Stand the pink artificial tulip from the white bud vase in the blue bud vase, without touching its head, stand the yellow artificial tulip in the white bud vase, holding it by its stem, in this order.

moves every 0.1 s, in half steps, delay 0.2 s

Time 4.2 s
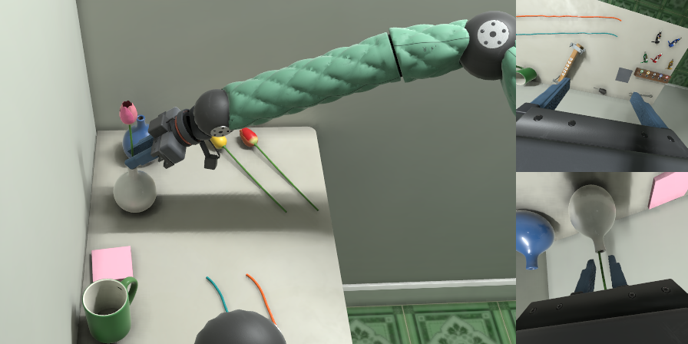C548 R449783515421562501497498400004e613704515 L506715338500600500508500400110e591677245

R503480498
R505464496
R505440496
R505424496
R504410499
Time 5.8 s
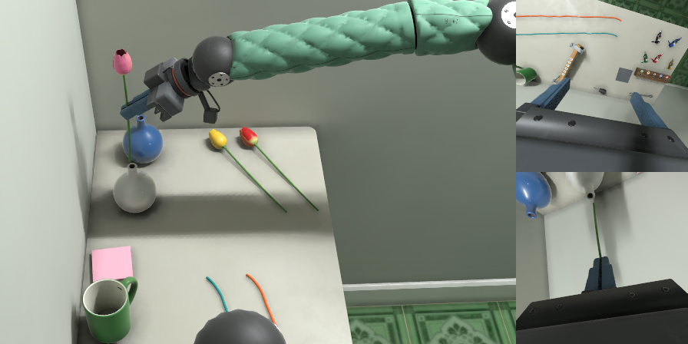C548 R449753515421562501497498400002e619697517 L506715338500600500508500400110e591677245

R509490495
R508490494
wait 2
R503496500500502500500
R504494515500504500500
R503492533503508500500
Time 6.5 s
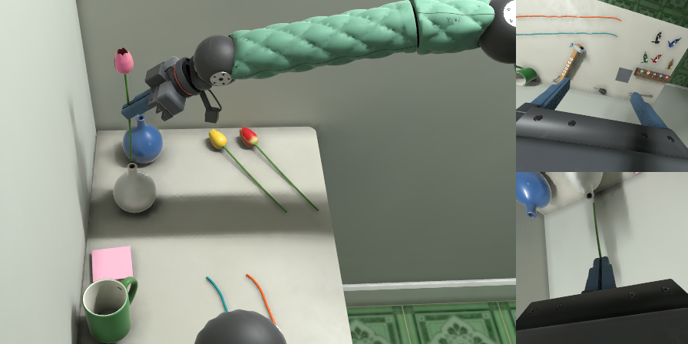C548 R450752515421562501497498400002e620696517 L506715338500600500508500400110e591677245

R503490562504512499500
R502488583506516498500
R503490597506520495500
R502492603506522495500
R502498590506520495500
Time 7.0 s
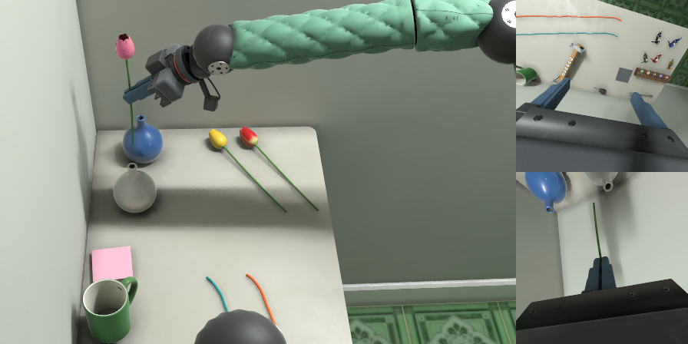C548 R449751530423562510487500401002e618696516 L506715338500600500508500400110e591677245

R504506573506516498500
R503512543504510499500
R503514520
R502508503502502499500
hold
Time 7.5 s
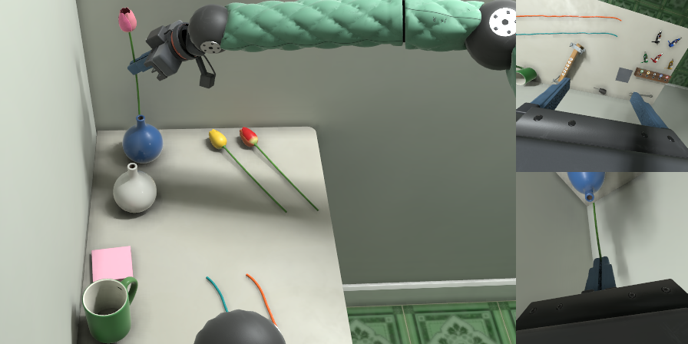C548 R449754548427564523474505404002e614698514 L506715338500600500508500400110e591677245

hold
hold
R505502496
R505510496
R505514496
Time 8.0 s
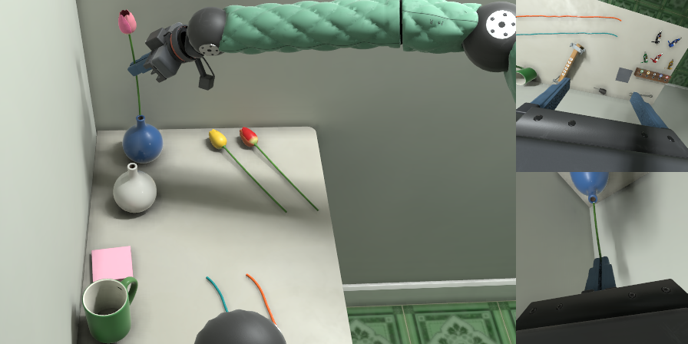C548 R449755549427564524473505404002e614699514 L506715338500600500508500400110e591677245

R505518496
R505530496
R505546496
R505560496
R504568499
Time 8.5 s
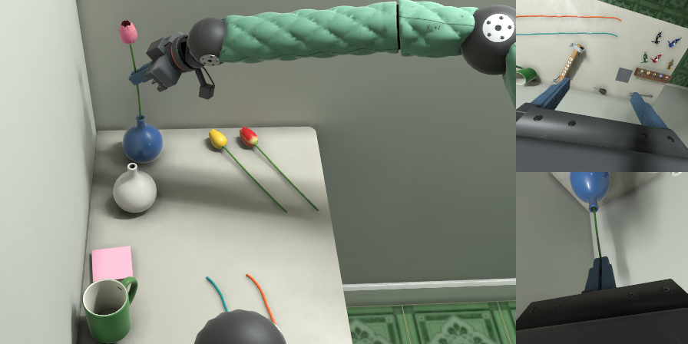C548 R449763549427564524473505404002e613701514 L506715338500600500508500400110e591677245

R503566498
R505558496
R506540495e470530485
R505524496e473528485
R503510495e473524485
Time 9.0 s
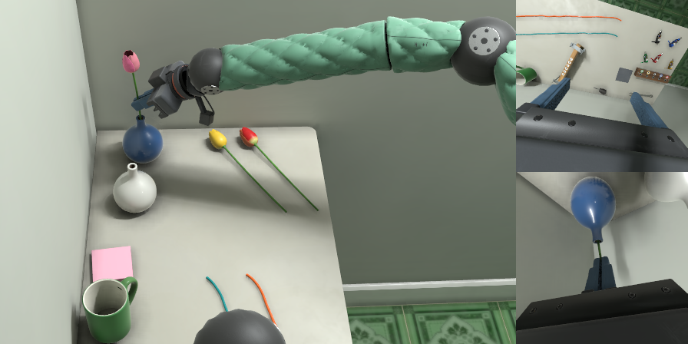C548 R449781549427564524473505404002e610706514 L505715338500600500508500400110e591677245

R503504495500500500533
hold
hold
hold
hold
